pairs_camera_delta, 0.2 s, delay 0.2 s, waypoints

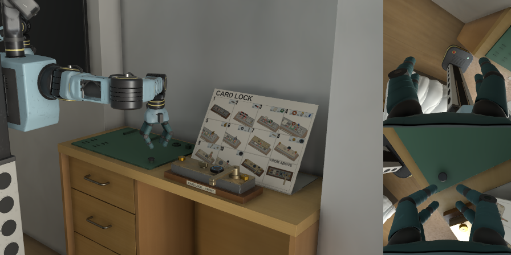R -127 54 1717, -2 94 33, 91 -12 39, 33, tips 19 -25 131, 19 25 131, -19 25 131, -19 -25 131. L -702 -205 2019, 0 96 28, 98 6 -20, 112, tips 19 66 131, 19 -66 131, -19 -66 131, -19 66 131. Base. Camera 613, 0 -96 -27

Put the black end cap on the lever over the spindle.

R: position x=-34 y=+7 z=+41 rotation rx=+1.0 ry=-8.5 rz=-1.3 grip=+1 thumb thumb_x=+0 thumb_y=+0 thumb_z=+0 index index_x=+0 index_y=+0 index_z=+0 middle middle_x=+0 middle_y=+0 middle_z=+0 ring ring_x=+0 ring_y=+0 ring_z=+0 | L: position x=+0 y=+0 z=+0 rotation rx=-0.4 ry=+0.5 rz=+0.4 | base forward=+0 left=+0 turn_left=+0.0
